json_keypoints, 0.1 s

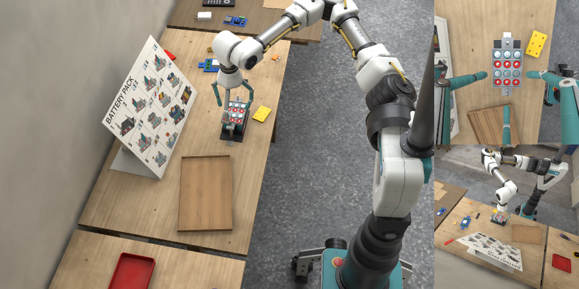R 525 -330 911, 0 1 -100, -84 55 1, 95, tips 0 -53 199, 47 27 199, -47 27 199. Base. Camera 320 776 2176, 14 -60 -79, -99 -16 -6
{"arm": {"points": [525.1, -330.7, 1031.2, 572.5, -361.3, 910.8, 476.8, -298.3, 911.6], "thumb": [0.0, -53.5, 199.2], "index": [46.7, 26.9, 199.3], "middle": [-46.5, 26.9, 199.4]}, "base": [0.0, 0.0, 0.000]}

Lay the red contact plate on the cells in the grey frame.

{"arm": {"points": [525.2, -330.9, 1046.8, 566.0, -357.3, 926.4, 483.0, -302.7, 927.2], "thumb": [0.0, -50.5, 199.2], "index": [43.7, 24.9, 199.3], "middle": [-43.5, 24.9, 199.4]}, "base": [-0.1, -0.1, 0.000]}
